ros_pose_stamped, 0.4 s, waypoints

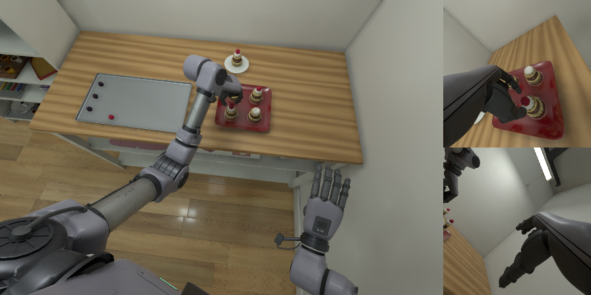R 416 -173 1003, 90 -3 -43, 42 30 86, 96, tips 15 -12 123, 26 105 124, 5 106 125, -16 106 122, -40 102 103. L 614 196 904, 1 0 -100, -74 67 0, 18, tips 15 -25 125, 23 -71 125, 5 -44 70, -11 -41 62, -27 -38 57. Base. Camera 210 26 1525, 32 17 -93, 46 -89 0
right_pose: {position: {x: 0.4163, y: -0.1734, z: 1.0031}, orientation: {x: 0.507, y: 0.678, z: 0.306, w: 0.435}}
right_gripper: {position: 0.0960}
right_thumb: {thumb_x: 0.0150, thumb_y: -0.0121, thumb_z: 0.1231}
right_index: {index_x: 0.0259, index_y: 0.1055, index_z: 0.1244}
right_middle: {middle_x: 0.0050, middle_y: 0.1064, middle_z: 0.1253}
right_ring: {ring_x: -0.0161, ring_y: 0.1062, ring_z: 0.1217}
right_little: {little_x: -0.0397, little_y: 0.1020, little_z: 0.1032}
left_pose: {position: {x: 0.6137, y: 0.1962, z: 0.9045}, orientation: {x: -0.407, y: 0.914, z: -0.001, w: 0.003}}
left_gripper: {position: 0.0176}
left_thumb: {thumb_x: 0.0148, thumb_y: -0.0246, thumb_z: 0.1247}
left_index: {index_x: 0.0226, index_y: -0.0708, index_z: 0.1254}
left_middle: {middle_x: 0.0050, middle_y: -0.0435, middle_z: 0.0703}
left_ring: {ring_x: -0.0114, ring_y: -0.0406, ring_z: 0.0623}
left_little: {little_x: -0.0272, little_y: -0.0382, little_z: 0.0566}
base: {forward: 0.0000, left: 0.0000, turn_left: 0.000}

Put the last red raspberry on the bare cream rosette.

right_pose: {position: {x: 0.4160, y: -0.1730, z: 1.0030}, orientation: {x: 0.508, y: 0.678, z: 0.305, w: 0.435}}
right_index: {index_x: 0.0259, index_y: 0.1054, index_z: 0.1244}
right_middle: {middle_x: 0.0050, middle_y: 0.1063, middle_z: 0.1253}
right_ring: {ring_x: -0.0161, ring_y: 0.1062, ring_z: 0.1218}
left_pose: {position: {x: 0.5378, y: 0.3323, z: 0.9196}, orientation: {x: -0.366, y: 0.931, z: 0.000, w: 0.000}}
left_gripper: {position: 0.0244}
left_thumb: {thumb_x: 0.0148, thumb_y: -0.0192, thumb_z: 0.1247}
left_index: {index_x: 0.0231, index_y: -0.0741, index_z: 0.1254}
left_middle: {middle_x: 0.0050, middle_y: -0.0435, middle_z: 0.0737}
left_ring: {ring_x: -0.0115, ring_y: -0.0401, ring_z: 0.0650}
left_little: {little_x: -0.0271, little_y: -0.0377, little_z: 0.0593}
